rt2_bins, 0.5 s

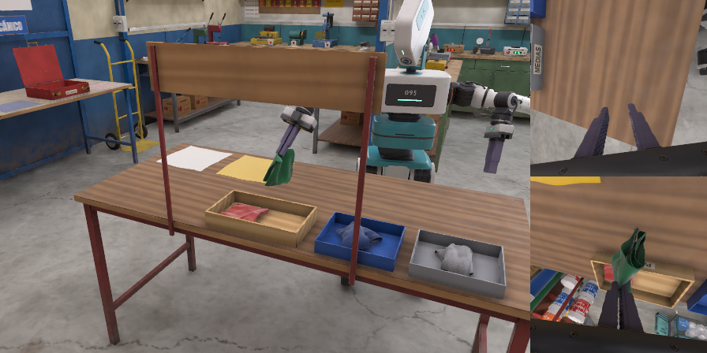R 573 -495 1000, 51 -39 -77, 38 90 -21, 4. L 456 275 942, 33 -11 -94, -94 -6 -32, 37. Base. Camera 2028 -263 1523, -90 -18 -39, -20 98 0

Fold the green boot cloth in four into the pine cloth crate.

0 95 93 128 128 127 111 242 130 124 128 128 128 126 182 128 128 142
